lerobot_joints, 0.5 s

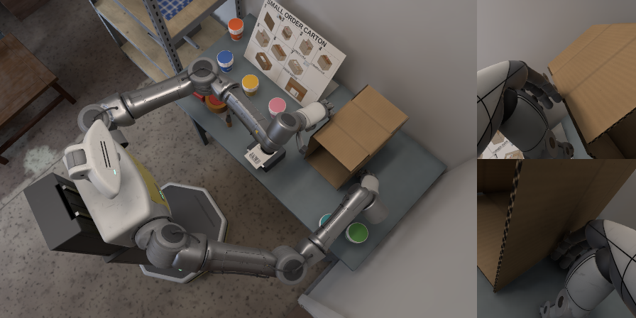R joints 49 49 -34 63 86 -59 -23, 778 -391 19, -4 17 -99, 85 53 6, 61, tips 12 13 134, 27 93 135, 7 88 135, -11 89 131. L joints 90 13 -72 83 34 -91 87, 731 -152 266, 30 5 -95, -95 -3 -30, 60, tips 12 -13 134, 25 -90 136, 7 -89 135, -11 -89 131. Torso joints 652. Base. Camera 283 -457 1374, 12 30 -95, 83 -55 -7
{"right_j1.pos": 48.9, "right_j2.pos": 49.5, "right_j3.pos": -34.2, "right_j4.pos": 63.0, "right_j5.pos": 86.0, "right_j6.pos": -59.0, "right_j7.pos": -22.7, "right_grip.pos": 59, "right_thumb_x.pos": 12.5, "right_thumb_y.pos": 13.3, "right_thumb_z.pos": 133.8, "right_index_x.pos": 26.8, "right_index_y.pos": 92.7, "right_index_z.pos": 135.4, "right_middle_x.pos": 6.5, "right_middle_y.pos": 88.4, "right_middle_z.pos": 135.3, "right_ring_x.pos": -11.2, "right_ring_y.pos": 89.2, "right_ring_z.pos": 131.3, "left_j1.pos": 89.9, "left_j2.pos": 13.4, "left_j3.pos": -71.8, "left_j4.pos": 83.0, "left_j5.pos": 33.6, "left_j6.pos": -91.1, "left_j7.pos": 86.7, "left_grip.pos": 58, "left_thumb_x.pos": 12.4, "left_thumb_y.pos": -13.0, "left_thumb_z.pos": 133.8, "left_index_x.pos": 25.3, "left_index_y.pos": -89.9, "left_index_z.pos": 135.6, "left_middle_x.pos": 6.6, "left_middle_y.pos": -89.1, "left_middle_z.pos": 135.3, "left_ring_x.pos": -11.2, "left_ring_y.pos": -89.3, "left_ring_z.pos": 131.3, "t1.pos": 652.2, "forward.pos": 0.0, "left.pos": 0.0, "turn_left.pos": 0.0}

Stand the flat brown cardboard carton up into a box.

{"right_j1.pos": 48.9, "right_j2.pos": 49.4, "right_j3.pos": -34.1, "right_j4.pos": 62.7, "right_j5.pos": 86.2, "right_j6.pos": -59.0, "right_j7.pos": -23.1, "right_grip.pos": 57, "right_thumb_x.pos": 12.0, "right_thumb_y.pos": 13.4, "right_thumb_z.pos": 133.8, "right_index_x.pos": 24.8, "right_index_y.pos": 88.7, "right_index_z.pos": 135.4, "right_middle_x.pos": 6.6, "right_middle_y.pos": 88.6, "right_middle_z.pos": 135.3, "right_ring_x.pos": -11.2, "right_ring_y.pos": 89.0, "right_ring_z.pos": 131.3, "left_j1.pos": 90.0, "left_j2.pos": 12.5, "left_j3.pos": -71.8, "left_j4.pos": 81.7, "left_j5.pos": 33.8, "left_j6.pos": -90.5, "left_j7.pos": 86.6, "left_grip.pos": 55, "left_thumb_x.pos": 12.6, "left_thumb_y.pos": -13.1, "left_thumb_z.pos": 133.9, "left_index_x.pos": 24.4, "left_index_y.pos": -83.1, "left_index_z.pos": 134.7, "left_middle_x.pos": 6.6, "left_middle_y.pos": -88.9, "left_middle_z.pos": 135.3, "left_ring_x.pos": -11.3, "left_ring_y.pos": -90.0, "left_ring_z.pos": 131.3, "t1.pos": 652.0, "forward.pos": -0.1, "left.pos": -0.1, "turn_left.pos": 0.0}
